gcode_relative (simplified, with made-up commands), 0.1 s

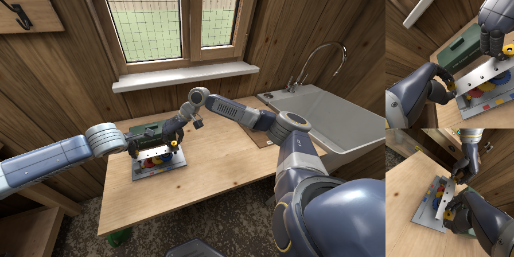R 506 -69 87, 0 -1 -100, 12 99 -1, 20, tips 14 29 124, 24 64 125, 6 64 125, -10 40 60, -21 40 54. L 503 97 87, 0 0 -100, -100 -2 0, 19, tips 16 -31 124, 24 -65 125, 6 -64 125, -10 -40 60, -21 -39 55. Base. Head -18 43. Camera 113 -26 544, 69 -23 -69, -31 -95 0

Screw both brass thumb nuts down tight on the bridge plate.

T1 G91 G1 X-0.4 Y0.4 Z0.0 A-0.1 B0.0 C-9.1 S4.1
T2 G91 G1 X-0.1 Y-0.5 Z0.0 A0.0 B-0.1 C-9.1 S4.3
T2 M100 (ring) 0.1 -0.9 -1.6
T2 M100 (little) -0.4 -1.1 -1.1
